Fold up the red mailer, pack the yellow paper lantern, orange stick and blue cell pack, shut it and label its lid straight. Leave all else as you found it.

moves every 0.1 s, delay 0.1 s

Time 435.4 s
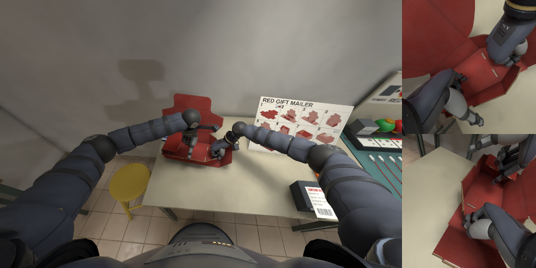C550 R521665348509596474403514518000t534565602i520543563m505541564r490537558l478538554e591589305 L484642348482587453495452413070t515513623i516398625m506457574r490460566l478461560e418587314 E500550

R499469499500506500500 L487470500507510495500t500484503i500509502m500500499r500500499l501499499
R498462498500507500500 L479473506510508492500t500491501i500502500m500500501r500500501l501500500
R497464498500507500500 L473484513510504490500t500495500i500501499m500500501
R496469503e506484504 L467493521511501489500t500497500i500502500m500500501r500500501
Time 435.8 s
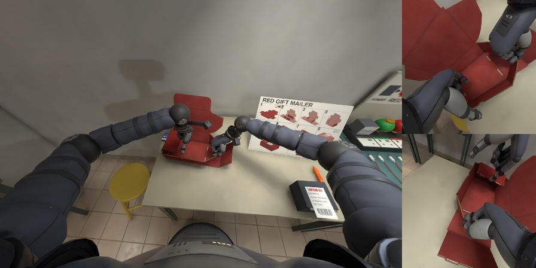C550 R520652348507596473405514526000t534565602i520543563m505541564r490537558l478538554e595584305 L477632350485593466482463409056t515501625i516404626m506457574r490460566l479461560e408583312 E500550

R493475508499500501500e497487508 L464500526511498489500t500480501i500521502m500500497r500499498l500500498
R487485516499492500500 L461504526511497488500t500501500i500501500m500500499r500499500l500500499
R483494521500486500500 L459506524511498488500
R487499514500490500500 L458508520511498488500r500500501l500500501
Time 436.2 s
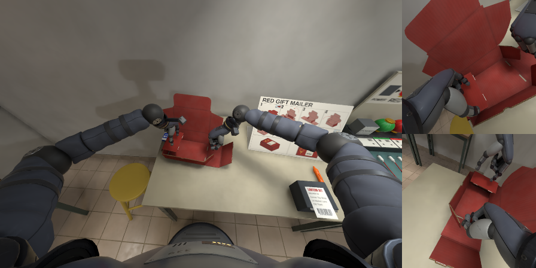C550 R516643353508596473403514521000t534565602i520543563m505541564r490537558l478538554e593579308 L462632362503598482479483404044t515493625i515412627m506457573r490459565l479461559e391583301 E500550

R495500505 L459512516510498488500m500500501
L469519511507499490500e480501475
L480526507505500493500
R501500500 L491532504
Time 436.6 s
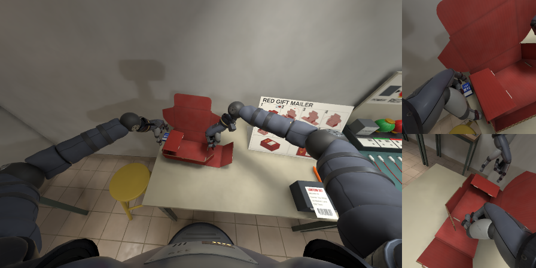C550 R514643356510596474402514515000t534565602i520543563m505541564r490537558l478538554e587579312 L447639369519598494479498402056t515501624i515405626m506457574r490459566l478461560e380584288 E500550

L499534501
L508525498
L514514496
L515505495500498500500
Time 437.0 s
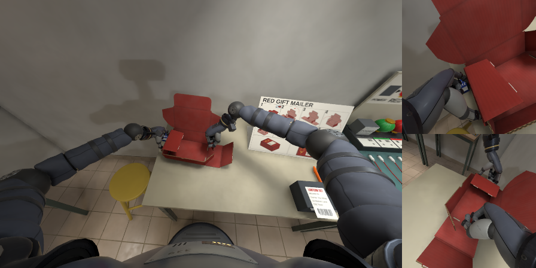C550 R514643355510596474402514515000t534565602i520543563m505541564r490537558l478538554e587579311 L448652369520598495479500402056t515502624i515405626m506457574r490459566l478461560e382589286 E500550

L515501493500496500500
L515500492500495500500
L516500491500494500500
L517500491500494500500
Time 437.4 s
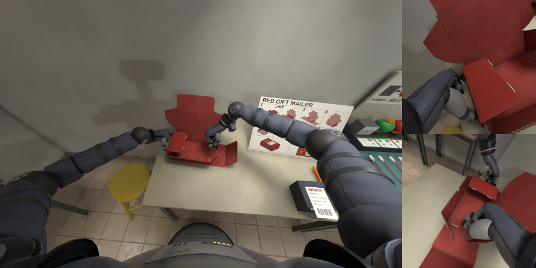C550 R514643355510596474402514515000t534565602i520543563m505541564r490537558l478538554e587579312 L454653366521598496485500401056t515502624i515405626m506457574r490459566l478461560e384593286 E500550

L517499491500494500500
L517500491500495500500
L516500492500496500500
L513500493500496500500
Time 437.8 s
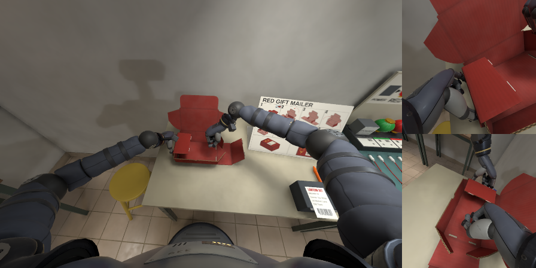C550 R514643355510596474402514515000t534565602i520543563m505541564r490537558l478538554e587579312 L462652362521598498493500400056t515502624i515404626m506457574r490459566l478461560e387597286 E500550

L510500494500497500500
L505500497500498500500e502500502
hold
hold
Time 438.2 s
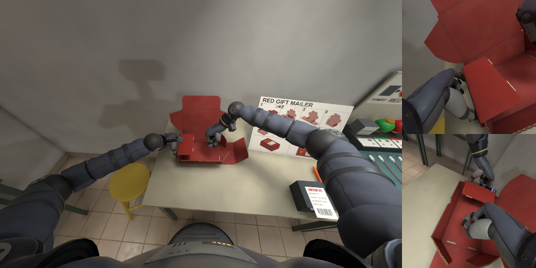C550 R514643355510596474402514515000t534565602i520543563m505541564r490537558l478538554e587579312 L465652360521598499497500400056t515502624i515405626m506457574r490459566l478461560e390599286 E500550

R498522500 L499484497494501503500t500505500i500496500
R497544501 L498469494489501505500t500511498i500490498
R496551501 L500469495489501505500
R496546501e481520498 L502476496490501505500t500506499
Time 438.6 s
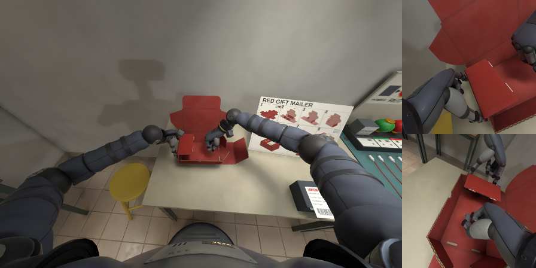C550 R513655356510596474402514515000t534565602i520543563m505541564r490537558l478538554e584584311 L464644358517598490497490401066t515509624i515398625m506457574r490459566l478461560e390595290 E500550

R498535499e486514498 L503478497490501505500
R500524500 L503479498490501505500
R500520500 L509485497491502505500
R500522499 L515491497492502505500
